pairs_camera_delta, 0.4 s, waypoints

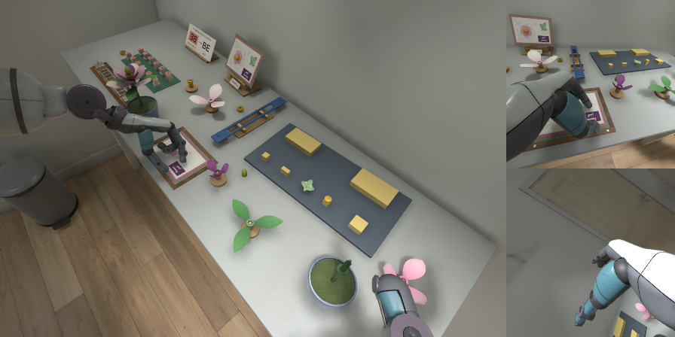R 159 104 157, 31 -79 52, 95 24 -20, 119, tips 21 -14 152, 30 130 154, 6 130 155. L -230 -20 752, 34 87 37, -73 49 -48, 21, tips 21 -30 153, 22 -87 155, 8 -54 93. Camera 1473, 1 -61 -79

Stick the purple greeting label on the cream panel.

R: position x=+0 y=+0 z=+0 rotation rx=+0.0 ry=-0.1 rz=+0.0 thumb thumb_x=+0 thumb_y=+0 thumb_z=+0 | L: position x=-15 y=+12 z=-10 rotation rx=-5.6 ry=-5.2 rz=+4.4 grip=-1 thumb thumb_x=+0 thumb_y=+0 thumb_z=+0 index index_x=+0 index_y=+0 index_z=+0 middle middle_x=+0 middle_y=+0 middle_z=+0
